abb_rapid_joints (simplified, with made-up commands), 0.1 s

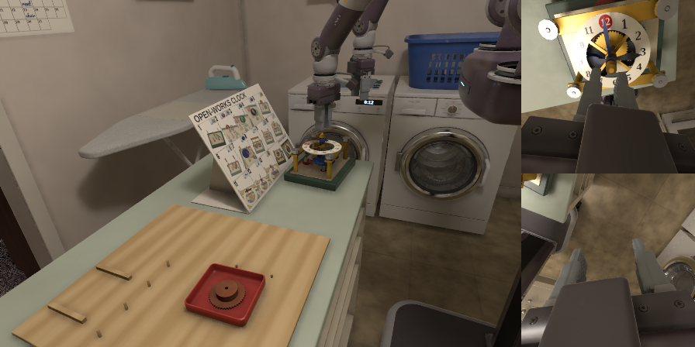R joints 17 31 28 95 0 27 -54, 435 -305 210, 0 0 -100, 60 -80 0, 60. L joints -30 49 31 57 0 42 7, 490 -62 168, 1 0 -100, -40 -92 0, 19. Torso joints 850. Base. Camera 208 851 478, 44 -78 -44, -88 -46 -6
T_ROB_R: MoveAbsJ [17.1,31.0,27.7,94.6,-0.1,26.6,-54.2], v10, fine, tool0;
T_ROB_R: g_MoveTo 59.6;
T_ROB_L: MoveAbsJ [-30.3,49.3,30.9,57.4,-0.3,41.8,7.1], v10, fine, tool0;
T_ROB_L: g_MoveTo 19.0;
Set_torso [849.9];
Set_base [0.0,0.0,0.0];

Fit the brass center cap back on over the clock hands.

T_ROB_R: MoveAbsJ [17.1,30.8,27.8,94.9,-0.1,26.3,-54.1], v20, fine, tool0;
T_ROB_L: MoveAbsJ [-28.8,39.7,35.4,66.2,-0.3,38.2,5.6], v400, fine, tool0;
T_ROB_L: g_MoveTo 44.0;
Set_base [-0.1,0.0,0.0];
